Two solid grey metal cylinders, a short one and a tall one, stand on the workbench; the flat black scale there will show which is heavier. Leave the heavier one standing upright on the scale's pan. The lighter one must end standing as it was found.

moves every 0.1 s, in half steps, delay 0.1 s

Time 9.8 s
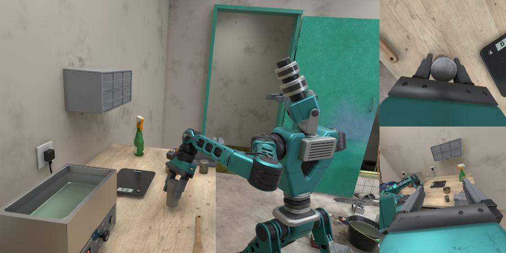C515 R607535558402507483483506598094e673594604 L492614450470593476437500578049e558571410

L444466554500530500500e435500523
L436484564500532500500
L434492567500532502500
L434496568500534502500
L434498568500534502500
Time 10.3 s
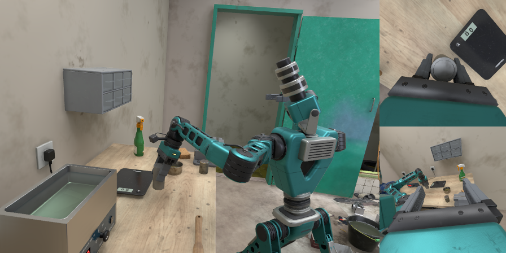C515 R607535558402507483483506598094e673594604 L474609468465593486464500593049e540570419

L432498569500534502500e439506543
L434498568500534502500e439512549
L436496568500532500500
L436498566500532500500
L439502561500530502500
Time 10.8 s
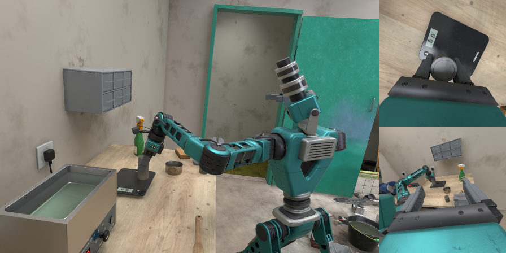C515 R607535558402507483483506598094e673594604 L456610487463593498495500600049e523572433

L448504554500526502500
L461510541500518502500
L477518525500510502500
L488516511
L496506503
